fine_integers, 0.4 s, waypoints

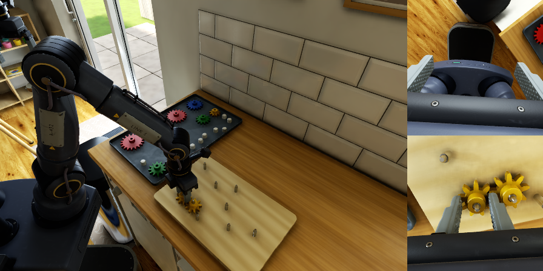R 81 -537 955, 0 0 -100, -82 -58 0, 36. L 378 -16 1286, 0 0 -100, 0 -100 0, 110. Base. Camera -381 -611 1627, 74 1 -67, -1 -100 -2
8091,-53694,95485,27863,-14419,11,3566,37757,-1622,128636,-31396,7,24,11000,0,0,0

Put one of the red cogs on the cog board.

8333,-53630,97106,27857,-14425,36,3566,37765,-1623,128644,-31407,7,10,11000,9,-4,4
